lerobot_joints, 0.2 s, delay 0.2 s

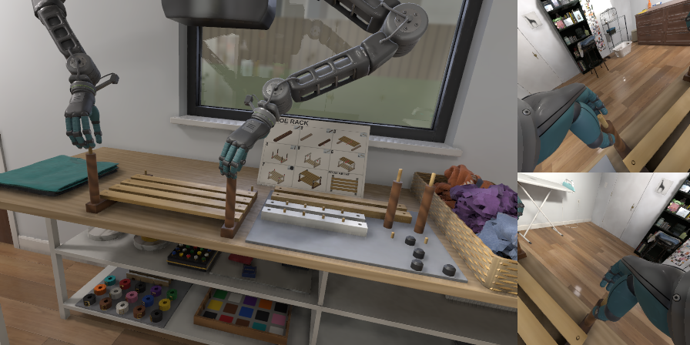R joints 14 81 -79 126 -20 -25 97, 270 -256 215, -6 21 -98, 96 29 1, 40, tips 15 19 124, 21 74 125, 4 75 125, -12 75 122. L joints 17 64 -83 123 -17 -39 89, 273 152 192, -4 -21 -98, -95 30 -2, 41, tips 15 -19 125, 21 -75 126, 4 -75 125, -12 -75 122. Torso joints 709. Base. Camera 987 362 426, -93 -18 -31, -22 97 8
{"right_j1.pos": 13.6, "right_j2.pos": 81.1, "right_j3.pos": -78.6, "right_j4.pos": 125.5, "right_j5.pos": -19.8, "right_j6.pos": -25.1, "right_j7.pos": 96.6, "right_grip.pos": 42, "right_thumb_x.pos": 15.0, "right_thumb_y.pos": 19.2, "right_thumb_z.pos": 124.2, "right_index_x.pos": 21.2, "right_index_y.pos": 74.4, "right_index_z.pos": 125.3, "right_middle_x.pos": 4.3, "right_middle_y.pos": 74.6, "right_middle_z.pos": 125.0, "right_ring_x.pos": -12.3, "right_ring_y.pos": 74.6, "right_ring_z.pos": 121.9, "left_j1.pos": 16.6, "left_j2.pos": 63.8, "left_j3.pos": -83.0, "left_j4.pos": 123.3, "left_j5.pos": -16.6, "left_j6.pos": -38.8, "left_j7.pos": 88.8, "left_grip.pos": 42, "left_thumb_x.pos": 14.8, "left_thumb_y.pos": -18.8, "left_thumb_z.pos": 124.8, "left_index_x.pos": 21.2, "left_index_y.pos": -74.5, "left_index_z.pos": 125.8, "left_middle_x.pos": 3.9, "left_middle_y.pos": -74.6, "left_middle_z.pos": 125.5, "left_ring_x.pos": -12.3, "left_ring_y.pos": -74.7, "left_ring_z.pos": 121.8, "t1.pos": 709.2, "forward.pos": 0.0, "left.pos": 0.0, "turn_left.pos": 0.0}

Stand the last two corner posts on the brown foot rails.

{"right_j1.pos": 10.6, "right_j2.pos": 73.8, "right_j3.pos": -82.0, "right_j4.pos": 134.0, "right_j5.pos": -22.1, "right_j6.pos": -40.8, "right_j7.pos": 92.9, "right_grip.pos": 42, "right_thumb_x.pos": 15.0, "right_thumb_y.pos": 19.3, "right_thumb_z.pos": 124.3, "right_index_x.pos": 21.2, "right_index_y.pos": 74.3, "right_index_z.pos": 125.3, "right_middle_x.pos": 4.4, "right_middle_y.pos": 74.5, "right_middle_z.pos": 124.9, "right_ring_x.pos": -12.3, "right_ring_y.pos": 74.7, "right_ring_z.pos": 121.9, "left_j1.pos": 17.7, "left_j2.pos": 70.1, "left_j3.pos": -84.6, "left_j4.pos": 134.1, "left_j5.pos": -15.9, "left_j6.pos": -43.5, "left_j7.pos": 88.5, "left_grip.pos": 43, "left_thumb_x.pos": 14.9, "left_thumb_y.pos": -18.7, "left_thumb_z.pos": 124.8, "left_index_x.pos": 21.2, "left_index_y.pos": -74.4, "left_index_z.pos": 125.8, "left_middle_x.pos": 3.9, "left_middle_y.pos": -74.5, "left_middle_z.pos": 125.5, "left_ring_x.pos": -12.3, "left_ring_y.pos": -74.8, "left_ring_z.pos": 121.8, "t1.pos": 708.9, "forward.pos": 0.0, "left.pos": 0.0, "turn_left.pos": 0.0}
